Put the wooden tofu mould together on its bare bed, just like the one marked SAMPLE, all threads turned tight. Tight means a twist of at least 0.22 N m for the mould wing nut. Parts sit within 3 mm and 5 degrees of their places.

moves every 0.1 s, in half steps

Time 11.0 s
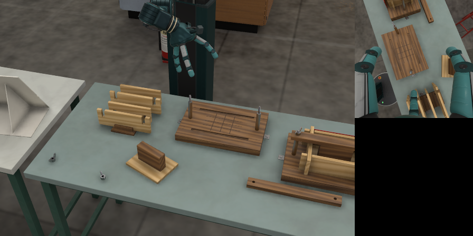C540 R507709577538587470413524457148t500416653i573542653m427542653e476687648

hold
R498502501502504499500t500506500i495497500m505497500
R494506502507510495500t500512500i490494500m510494500
R481512508513516494500t500511500i490494500m510494500
R464520515516522491500t500509500i491495500m509495500
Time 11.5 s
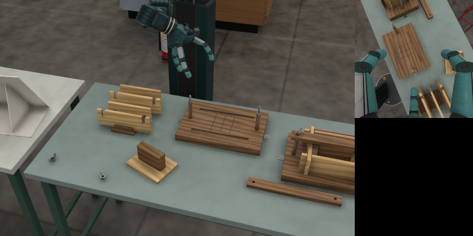C540 R504711578539588472410529467128t500427653i563536653m437536653e475688649

R450526522516528489500t500506500i491495500m509495500
R439530528518528488500t500505500i491495500m509495500
R431534530519528489500t500505500i491495500m509495500
R429536532519528489500t500507500i491495500m509495500
R429538532519528489500t500508500i491495500m509495500
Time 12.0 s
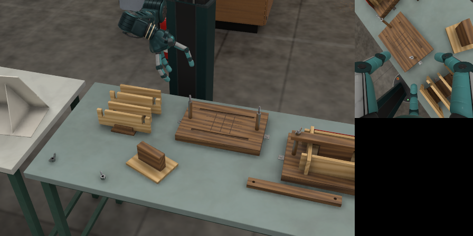C540 R487719586542588477409542497102t500437653i550529653m450529653e468693658

R428540533518528488500t500508500i490494500m510494500
R428542533519530489500t500508500i490494500m510494500
R428544533519530489500t500508500i490494500m510494500
R429544532519528489500t500508500i490494500m510494500
R431544530519528489500t500508500i489494500m511494500
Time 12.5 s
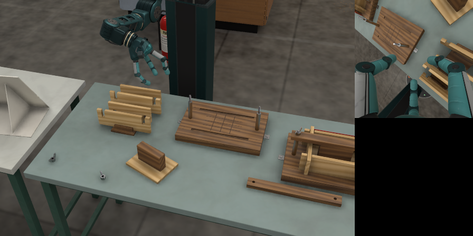C540 R469730594545587480417549526074t500448653i537521653m463521653e461697666

R434544531519528489500t500511500i489494500m511494500
R436544530519528489500t500512500i495497500m505497500
R437542529519528489500t500513500i495497500m505497500
R438540530519528489500t500513500
R445536526518526490500t500503499i494497498m506497498
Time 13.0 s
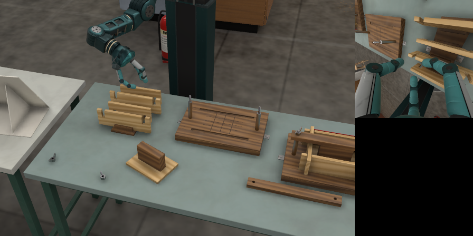C540 R451742603551584484435550557045t500468653i526515653m474515653e454697671

R454530522517524493500t500505498i490495497m509495497
R465522517514518495500t500502499i498499499m502499499
R476514511508512497500t500506499i497498499m503498499
R489506505503506498500t500508498i495497498m505497498
R497504502t500498501i503502501m497502501
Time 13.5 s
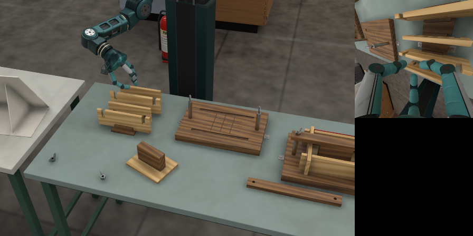C540 R444746606553583485445547569029t500475651i518511650m481511650e450696673

Rt500498502i505503502m495503502
Rt500497502
hold
R500504500
R500518500e503520501
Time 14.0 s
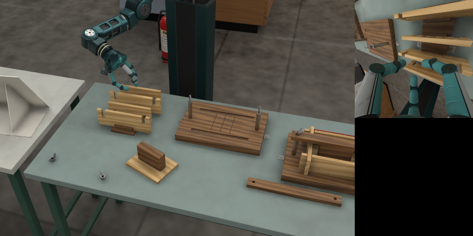C540 R444747606553584484445547569040t500471653i524514652m476514652e450696673

R500534500e504540502
R500540500e504548502
R499532498e501536502
R500518500e501520502
R500506500e501504502
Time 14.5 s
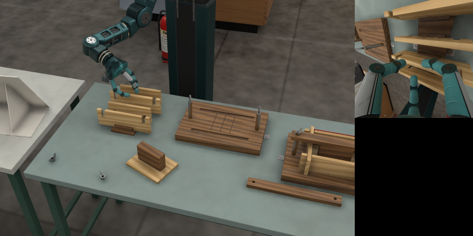C540 R444755606553584484445547569040t500471653i524514652m475514652e450705673

hold
hold
hold
R500516500
R500530500
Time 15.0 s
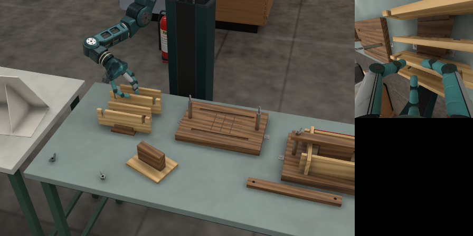C540 R444757606553584484445547569040t500471653i524514652m475514652e450705673

R501544502
R501548502501502502500
R500540500
R500526500
R500512500
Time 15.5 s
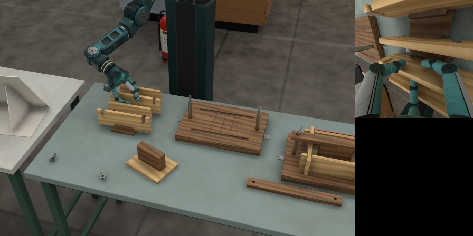C540 R444767606552584485445547570040t500471653i524514652m475514652e448703671

hold
R500500500
hold
Rt500503500i498499500m502499500
Rt500509500i493496500m507496500
Rt500513500i490494500m510494500
Rt500513500i489494500m511494500
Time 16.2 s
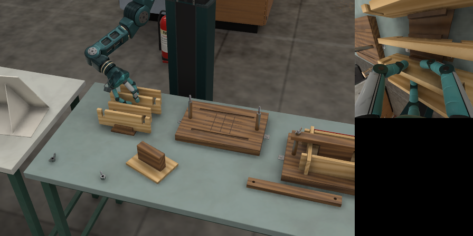C540 R444767606552584484445547570027t500479653i519511653m481511653e448703671

Rt500503498i496498498m504498498
Rt500511494i486492492m515492492
Rt500520488i476486483m526485482
Rt500525485i471483478m532481475
Rt500519488m533481474
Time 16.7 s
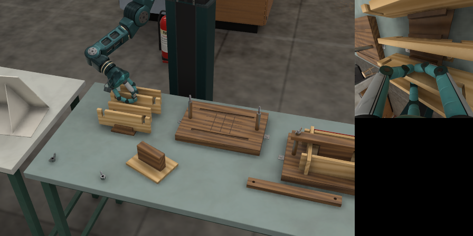C540 R444767606552584484445547570007t500492648i508505649m484509652e448703671

Rt500514491
Ri477488482m534481475
Ri477488482
Ri477488482
R501496502i477489482m534481474
R501484502i477489482m534481474
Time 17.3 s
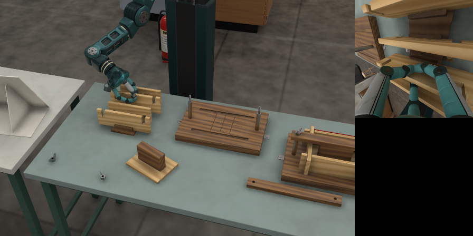C540 R444767606552584484445547569005t500494647i507504648m484509652e448703671

R501466502i476489482m534481474
R500440500t499513492i476490482m534481474
R500418500t499513492i476490481m535481473
R500408500t499513492i476490481m535481473
R500408500t499513492i476491482m535481473
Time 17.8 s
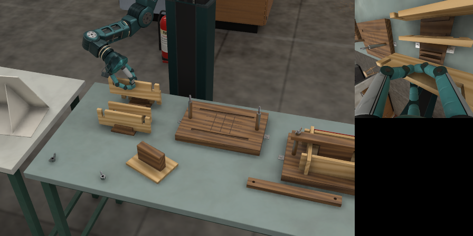C540 R444748606551584484445546570005t500494648i507504648m484509652e451706674

R500420500t499513492i476491482m535481473
R500434500t499513492i475491482m535481473
R500454500t499513492i475492481m535481472
R500472500t499512492i475492481m535481472
R500486500t499512492i475492481m535481472
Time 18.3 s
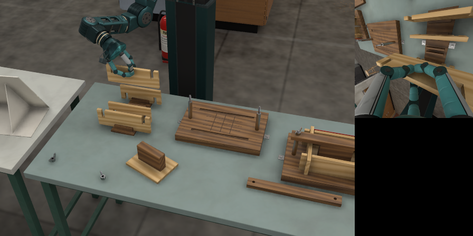C540 R444734606552584484445547570005t500494648i507504648m484509652e451705673

Rt499512492i475492481m535481472
Rt499512493i475492482m535481472
Rt499512493i475493482m536481472
Rt499511493i475493482m536481472
Rt499511493i475493482m536481472 B500500506
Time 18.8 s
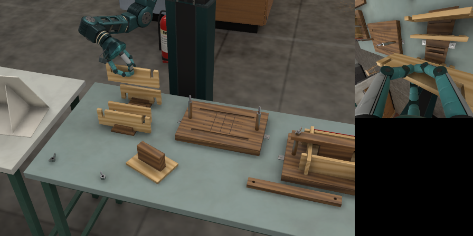C540 R444734606552584484445547569005t500494648i507504648m484509652e451705673

Rt499511493i475493482m536481471 B500500516
Rt499511493i475493482m536481471 B500500529
R503500498t499511494i475494482m536481471 B500500540
Rt499511494i475494482m536481471 B500500550
Rt499510494i475494482m536481471 B500500559
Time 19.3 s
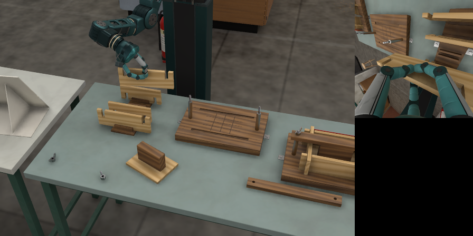C540 R461734600554584492436547561005t500494648i507504648m484509652e457705669

Rt498510494i475494482m536481471 B500500567
Rt498510494i475494482m536481471 B500500572
R503500501t498510494i475495482m536481470 B500500576
Rt498510494i475495482m536481470 B500500579
Rt498510494i475495482m536481470 B500500579
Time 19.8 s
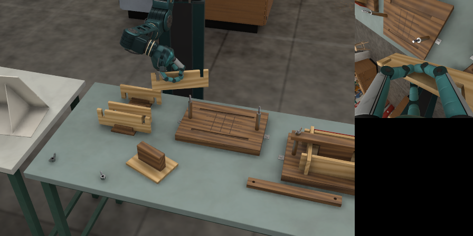C540 R496734596554584507422547541005t500494648i507504648m484509652e473705661

R500498500t498509494i475495482m536481470 B500500578
Rt498509494i475495482m537481470 B500500575
Rt498509495i475495483m537481470 B500500570
Rt498509495i475496483m537481470 B500500564
Rt498509495i475496483m537481470 B500500555
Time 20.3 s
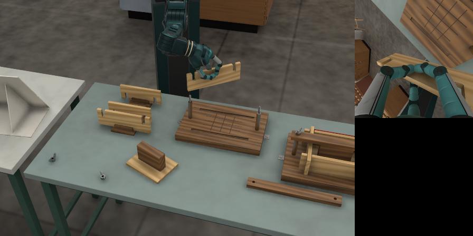C540 R529734602550584521414547520005t500493648i507504648m484509652e490705658

Rt498509495i475496483m537481470 B500500546
R497500499t498509495i475496483m537481469 B500500536
Rt498508495i475496483m537481469 B500500524
Rt498508495i475497483m537481469 B500500512
R496498498t498508496i475497483m537481469 B505500503
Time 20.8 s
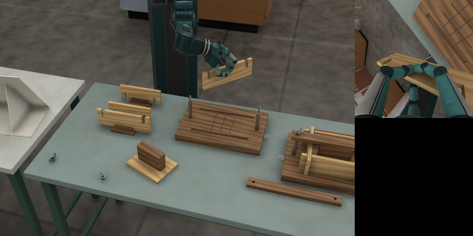C540 R541734606548584525412547511006t500493648i507504648m484509652e498705658

Rt498508496i475497483m537481469 B518500500
Rt498508496i475497483m537481469 B534500500
Rt498508496i475497483m537481469 B545500501
Rt498507496i475498484m537481469 B549500501
Rt498507496i474498484m537481469 B545500501
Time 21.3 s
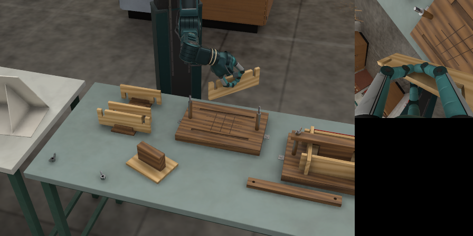C540 R546735585548584526412547511006t500493648i507504648m484509652e503705641

Rt498507496i474498484m537481469 B533500501
R496494512t498507496i474498483m537481468 B516500501
Rt498507496i474498483m537481468
Rt498507496i474499483m537481468
Rt498506497i474499484m537481469
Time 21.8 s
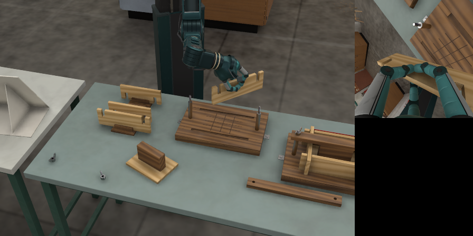C540 R548734582548584525412547511006t500493648i507504648m484509652e506705633

Rt498506497i475499484m538481468
Rt498506497i475499484m538481468
Rt498506497i475499484m538481468
Rt497506497i475499484m538481468
Rt497506497i475499484m538481468
